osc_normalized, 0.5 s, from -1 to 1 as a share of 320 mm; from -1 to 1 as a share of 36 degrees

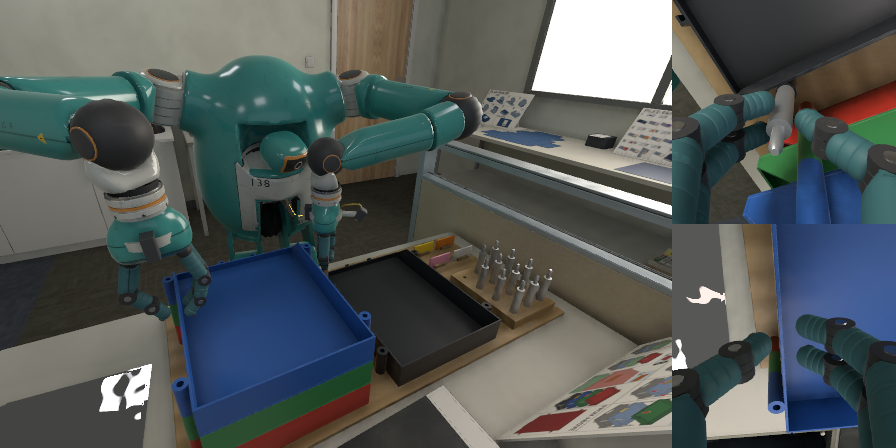R 524 -222 201, -1 6 -100, -13 99 6, 16, tips 0 -17 145, 12 16 147, -12 16 147. L 355 54 114, -8 2 -100, 92 -38 -8, 13, tips 0 16 145, 12 -14 146, -12 -15 146. Base. Camera 929 -142 516, -83 32 -46, 35 94 2

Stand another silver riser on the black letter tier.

[0.000, 0.000, 0.000, 0.000, 0.000, 0.000, 0.76, 0.000, 0.000, 0.000, 0.000, 0.000, 0.000, 0.000, 0.000, 0.000, 0.001, 0.006, 0.096, 0.000, 0.000, 0.000, 0.69, 0.000, 0.003, 0.000, 0.000, -0.004, 0.003, 0.000, 0.000, 0.000, 0.000, 0.000, 0.000]
